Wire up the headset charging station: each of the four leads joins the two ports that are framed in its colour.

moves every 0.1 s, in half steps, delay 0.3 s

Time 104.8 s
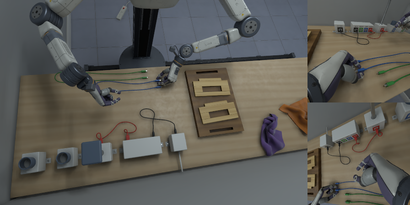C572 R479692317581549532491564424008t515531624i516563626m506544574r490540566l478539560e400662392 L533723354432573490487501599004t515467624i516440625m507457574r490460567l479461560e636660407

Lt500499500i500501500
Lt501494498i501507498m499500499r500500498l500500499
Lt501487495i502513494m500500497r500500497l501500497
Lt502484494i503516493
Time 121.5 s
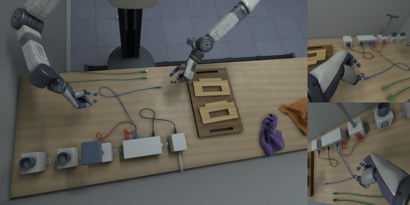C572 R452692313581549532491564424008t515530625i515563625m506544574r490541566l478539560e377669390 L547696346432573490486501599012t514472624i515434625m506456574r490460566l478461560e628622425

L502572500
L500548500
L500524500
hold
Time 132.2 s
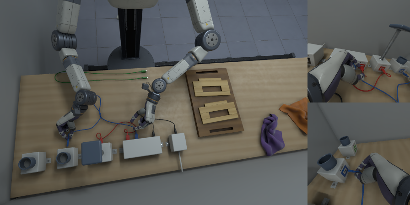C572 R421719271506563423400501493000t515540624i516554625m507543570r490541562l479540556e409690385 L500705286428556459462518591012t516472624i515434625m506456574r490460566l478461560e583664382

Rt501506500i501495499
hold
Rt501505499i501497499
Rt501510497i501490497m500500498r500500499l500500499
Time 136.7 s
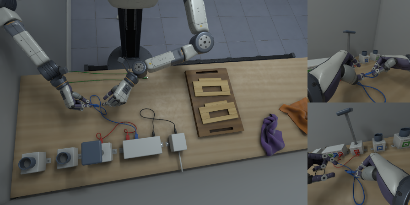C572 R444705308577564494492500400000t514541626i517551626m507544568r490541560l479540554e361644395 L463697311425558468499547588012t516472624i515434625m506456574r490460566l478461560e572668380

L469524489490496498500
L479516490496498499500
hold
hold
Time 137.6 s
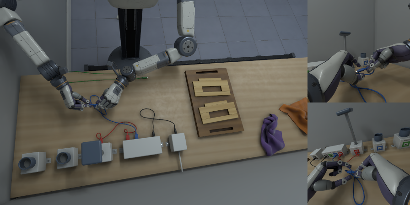C572 R444705308577563494492500400000t514541626i517551626m507544568r490541560l479540554e361644395 L454705309429554455495560580012t516472624i515434625m506456574r490460566l478461560e560678383

Lt500496500i500505500
Lt500496500i500505500
Lt500496500i500505500
Lt500496500i501505500
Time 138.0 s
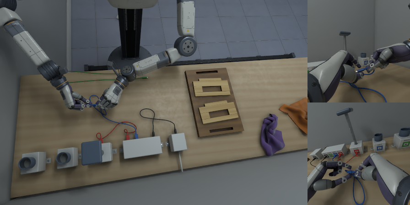C572 R444705308577563494492500400000t514541626i517551626m507544568r490541560l479540554e361644395 L454705309429554455495560580006t515468624i515438625m506456574r490460566l478461560e560678383

Lt500496500i501505500
Lt500499499i500502499
Lt501491497i501509497m500500499r500500499l501500499
Lt502484495i503516494m500500497r500500497l501500497
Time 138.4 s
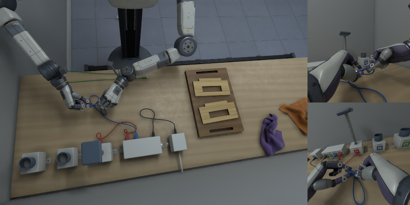C572 R444705308577563494492500400000t514541626i517551626m507544568r490541560l479540554e361644395 L454705309429554455495560580000t515464625i516443626m506456574r490460566l478461560e560678383

Lt502481494i503519493
Lm500500497r500500497
Lt502482493m500500497r500500497l501499497
Lm500500497
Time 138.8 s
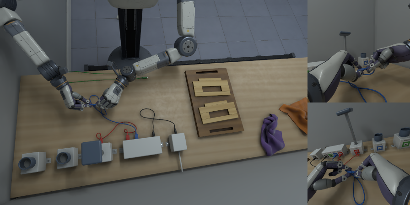C572 R444705308577563494492500400000t514541626i517551626m507544568r490541560l479540554e361644395 L454705309429554455495560580000t515462624i516444626m506456572r490460564l479461558e560678383

Lm500500497r500500497
Lm500500497r500500497l500500498
hold
Lm500500497r500499497l500500498
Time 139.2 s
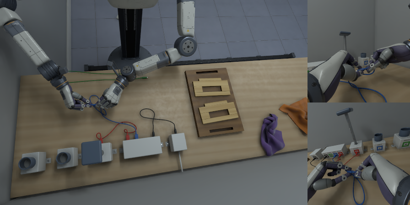C572 R444705308577563494492500400000t514541626i517551626m507544568r490541560l479540554e361644395 L454705309429554455495560580000t515462624i516444626m506456569r490460561l479460555e560678383

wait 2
R500498500t501508498i501494498m500500501r500500501l500500501 Lm500499497r499499499l500499499
R498498500t501501499i500501500m500499503r500500502l500500502
Rt501492499i499511501m500500505r500498503l501498503
R498498500t500490498i498513500m500500506r500498504l500498503 Lr500499499l500499499
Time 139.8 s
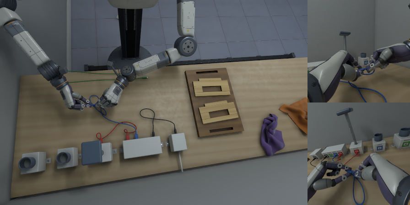C572 R444705308577563494492500400000t514541626i517551626m507544568r490541560l479540554e361644395 L454705309429554455495560580000t515462624i516444626m506456565r490459557l479460552e560678383

R494490501t500490498i498514499r500499503l500499503 L500498500498500498500
R488482500504500499500i499507498 L500494500494498497500
R485476495514500498500t500497500i500503499r500501501 L500490500490498496500
R485474491527498498500t500500501r500501501 L498490502489498496500
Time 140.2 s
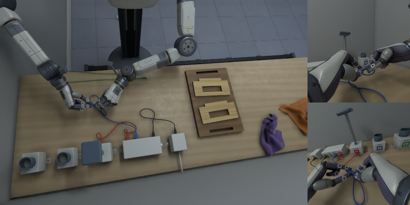C572 R443705308577563494492501400002t515534624i516559627m507544573r490539564l479538558e361643396 L454705309429554455495560580000t515462624i516444626m506455563r490458556l478459551e560678383

R490476490537498498500 L498490502489498496500
R494478489543498497500 L498488502487496496500
R496482487547498498500 L500488502487496496500
R498484486549498498500 L499486504485496493500
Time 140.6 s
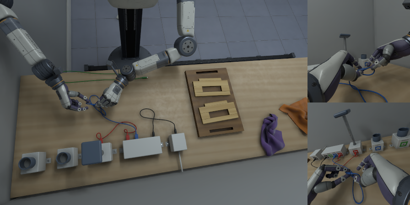C572 R441701308577563499492509401009t515530624i515564625m507544575r490540565l478539559e361640395 L454704309430553451495564576000t515461624i516444626m506455563r490458556l478458551e560678383

R498488487549498498500 L500486502485496493500
R498488487547498496500 L498488502485496493500e497496495
R498488487543498497500 L498490502487496496500
R499492492531498499500 L500492502490498496500
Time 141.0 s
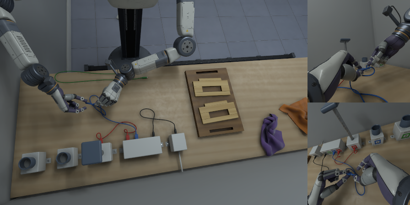C572 R440697306578559518493537407008t515530625i515564625m507544575r490540566l478539559e363640390 L454701309433551445496571570000t515461624i516444626m506455563r490458556l478458551e559679384

R501494494518498499500
R500500500510500500500 L502496500
R500500500 L500498500498500500500
hold
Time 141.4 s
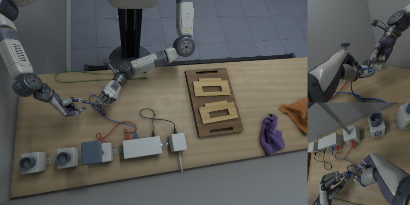C572 R440695305579550535495562422008t515530625i515564625m507544575r490540566l478539559e369640382 L454699309437548439497577564000t515461624i516444626m506455563r490458556l478458551e559678383

hold
hold
hold
hold
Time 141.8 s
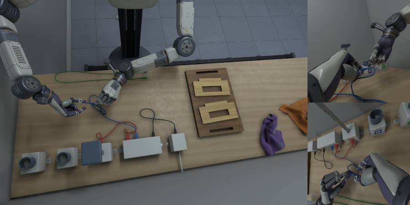C572 R440695305579549537495565424008t515530625i515564625m507544575r490540566l478539559e370640381 L454699309437547439497578563000t515461624i516444626m506455563r490458556l478458551e559678383

R498502500
hold
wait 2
R509504506497504504500
R518510513497510508500
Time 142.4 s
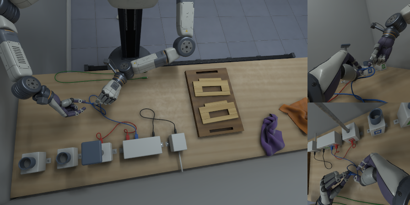C572 R440695305579549537495565424008t515530625i515564625m507544575r490540566l478539559e370640381 L454699309437547439497578563000t515461624i516444626m506455563r490458556l478458551e559678383

R527516519497512508500
R529516519499510506500e495490503
R524516514499504504500
R517510507
hold
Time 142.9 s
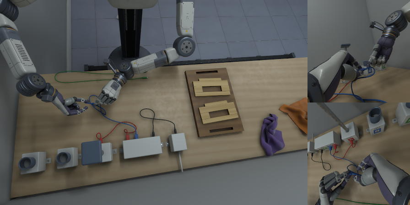C572 R443697307579552531489563423008t515530625i515564625m507544575r490540566l478539559e368639383 L454699309437547439497578563000t515461624i516444626m506455563r490458556l478458551e559678383

R504502501
hold
hold
R502502502t500507500i500497501
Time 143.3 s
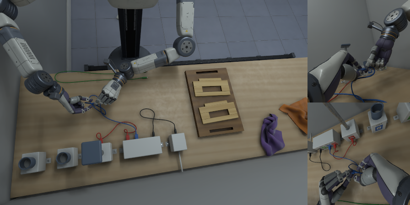C572 R446699308579554530487563423008t515530625i515564625m507544575r490540566l478539559e368639382 L454699309437547439497578563000t515461624i516444626m506455563r490458556l478458551e559678383

R506504503
Ri500495500
Rt501506500i501493500
Rt501501500i501493500
Rt500502499i500496499
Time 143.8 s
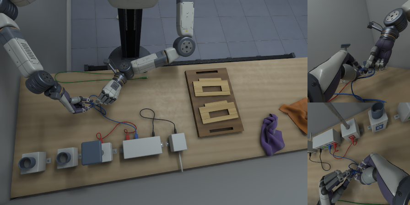C572 R446699308579554530487563423002t515536625i515561626m507544575r490540566l478539559e369639382 L454699309437547439497578563000t515461624i516444626m506455563r490458556l478458551e559678383

Rt501506498i501495498m500500499r500500499
Rt501510497i501493497m500500497r500500497l501501498
hold
R500500500t501509497i501492497m500500497r500500497l501500497
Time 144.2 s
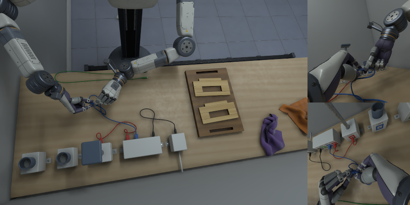C572 R446699308579554530487563423000t515537625i516557626m507544575r490540566l478539559e369639382 L454699309437547439497578563000t514461624i516444626m506455563r490458556l478458551e559678383

Rt501509497i502491497m500500497r500500497l500500498
Rt501508497i501492497m500500497l500500498 Lt502491498i502510497
Rt501507498i501493498m500500497r500500497l500500498 L500500502t500501500i500501500
Rm500500497r500500497l500501498 L505496505t500502500i500498500
Rt501506498i501494498m500500497r500501498l500501498 L512492512t500504500i499496500
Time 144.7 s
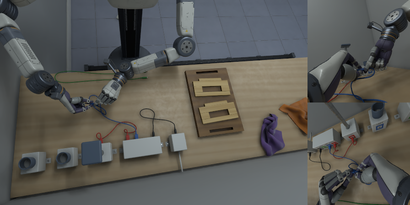C572 R447700309579554530487563423000t515540624i516556625m507544571r490540562l479539556e369639382 L454699309437547439497578563000t514461624i516444626m506455563r490458556l478458551e559678383

R498500498498504502500m500500497 L529484517502498500500t501510500i499490499m500500502r500501502l500501501
R493504495495512503500 L551478523508496503500t501510500i499490499m500503504r500503503l501503503
R482508487492522509500r500501499 L569482512515494509500t500507500i499494499m500500505r500502506l501502505e567488512
R473512479487536514500r500501500 L575494491522492514500t500502500m500503505r500501504l501501503
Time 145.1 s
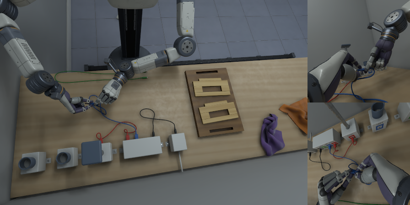C572 R447700308579554530487563423000t515540624i516556625m507544567r490541559l478540554e369639382 L455698310437547439497578563002t514464624i516441626m506455563r490458556l478458551e562678384

R464514472482546519500m500500501 L573506468526490517500i500501500m500500507r500500503l500500502
R465516470480552521500 L567514455529490517500m500500505r500500502l500500502
R465516470478552521500 L561518454530490515500m500499504r500500502e528486501
R467516468478554521500 L561518450530488515500r500500502e525482496
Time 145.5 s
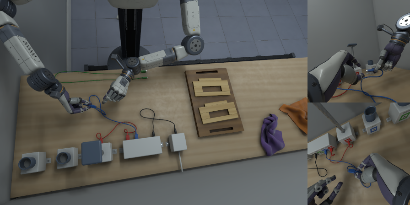C572 R443701305579560513470556423000t515540624i516556625m507544565r490542559l478541553e366637385 L468695311436550441490570570013t515473624i515433625m507457568r490460561l479461555e573677386

R467518470478552521500t501507498i501493498m500500499 L559520451528488515500m500500502r500500502l501500502e521482496
R469516468478554521500r499500499l500500499 L561520450529488517500r500500502e519482495
R469516468478554521500 L561520452529488517500r500500502e519480495
R469516466478554521500m500500499l500501499 L561520450529488517500l500500501e517478493
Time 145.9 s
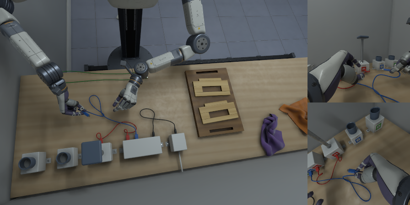C572 R437705299570569484442542430000t515540624i516556625m507544566r490542559l478541553e366637385 L478698304435553446480556580012t515472624i515434626m507457573r490460563l478461557e577675386

R470518464478554521500 L561520452528488515500r500500501l500500501
R470518464478554521500 L557518451528488515500
R470522462478554521500e557556461 L550516460524490512500
R471524456478554521500e569574465 L535512472517494509500
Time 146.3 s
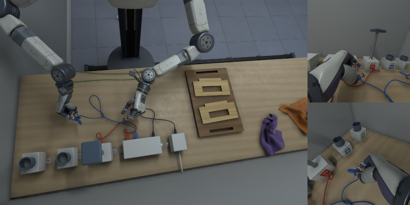C572 R430708292550573453417525450000t515540624i516556626m507544565r490542558l478541552e370643381 L489702295433556451468537587012t515472624i515434626m507457574r490460565l479461559e580671386

R477530447480548519500e580584469 L521506485510496504500
R485538434485536514500e588582473
R493538436490522508500e579564477 L503500496
R499532449e557542486
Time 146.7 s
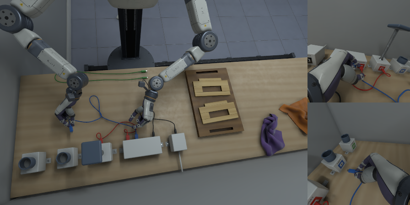C572 R423711284520569431403507479000t515540624i516556626m507544565r490542558l478541552e380653374 L499705287431557456460520589012t515472624i515434626m507457574r490460566l479461559e582667384

R501518470e534524492 L500500500
hold
R500500498500500500500
R500500500
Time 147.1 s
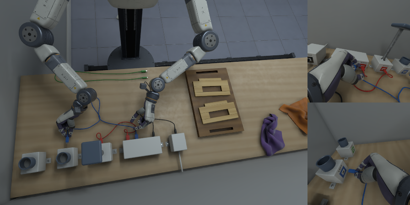C572 R421718272503565424400500496000t515540624i516556626m507544565r490542558l478541552e394665370 L500706286431557456459518589012t515472624i515434626m507457574r490460566l479461559e582666383

hold
hold
R503502496499498504500
R503504494499496506500e508510501
R505504495498496510500e510514504
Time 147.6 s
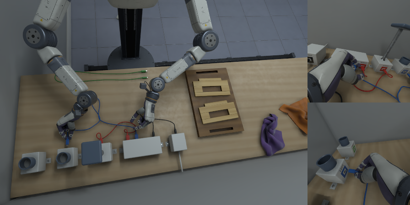C572 R421719271503565424400500496000t515540624i516556626m507544565r490542558l478541552e396666370 L500706286431557456459518589012t515472624i515434626m507457574r490460566l479461559e582666384

R503504494499496508500
R503502492499496506500e510514504
R502502490e511514504
R504500490e511516504
